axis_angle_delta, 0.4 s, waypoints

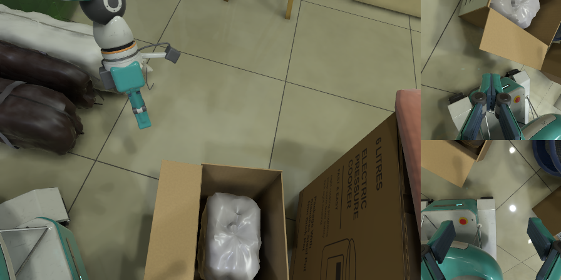R 410 -231 545, 0 0 -100, 0 -100 0, 96. L 538 152 437, 0 -49 -87, -19 -85 49, 0. Camera 453 -173 965, 31 37 -87, 87 -49 10

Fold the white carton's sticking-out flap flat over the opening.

right position: 0.0 0.0 0.0
left position: 3.0 2.0 -7.0; rotation: -0.93 -0.14 -0.35 16.2; gripper: 0.0
